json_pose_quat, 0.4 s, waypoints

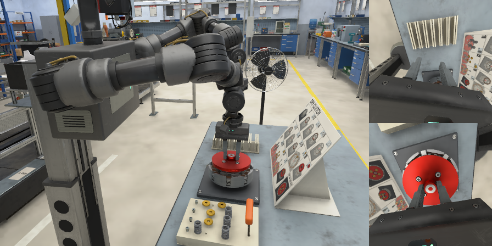R 516 -1 120, 0 0 -100, -99 10 0, 32. L 520 277 222, 0 0 -100, 90 -43 0, 46. Base. Camera 493 -869 575, -15 92 -36, 99 15 -2
{"right": {"position": [0.516, -0.001, 0.120], "rotation": [0.000, -0.670, 0.742, -0.001], "gripper": 0.032}, "left": {"position": [0.520, 0.277, 0.222], "rotation": [0.000, -0.846, -0.534, 0.000], "gripper": 0.046}, "base": [0.000, 0.000, 0.000]}

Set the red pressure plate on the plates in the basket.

{"right": {"position": [0.516, -0.002, 0.111], "rotation": [0.001, -0.670, 0.742, -0.001], "gripper": 0.000}}
